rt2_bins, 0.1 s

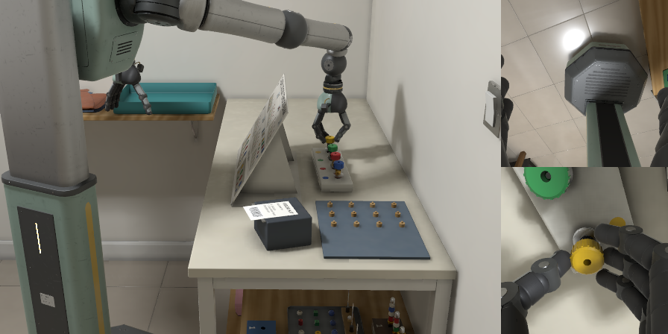R 607 -483 80, 0 0 -100, -13 99 0, 25, tips 0 -20 144, 23 17 145, 0 23 147, -23 17 145. L 454 170 137, 0 0 -100, 0 -100 0, 126, tips 0 76 145, 23 -74 147, 0 -74 147, -23 -74 147. Base. Camera -1170 -1075 721, 83 41 -37, 44 -90 -1

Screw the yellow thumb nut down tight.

0 128 128 128 129 128 83 235 128 128 128 128 128 128 128 128 128 128 128 128 128 128 128 128 128 128 0 128 128 128 128 128 128 128 128 128 128 128 128 128 128 128
